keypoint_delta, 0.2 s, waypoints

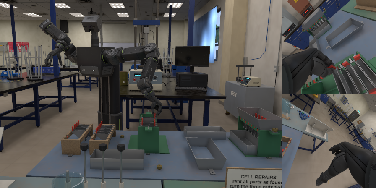R -584 66 1531, 0 100 0, -54 0 -84, 81, tips 13 -10 103, 18 89 104, 3 90 105, -11 90 102, -24 88 86. L 91 356 1324, -15 99 -5, -98 -16 -9, 1, tips 12 -31 105, 20 -44 106, 5 -46 105, -9 -36 47, -18 -35 42. Base. Camera 562, 0 17 99, 100 -1 0

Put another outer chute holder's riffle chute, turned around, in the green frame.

R500500500500500501500500501 L497523499506500501497498500t504484494i498509497m499506498r500500500l500500500 B500500500
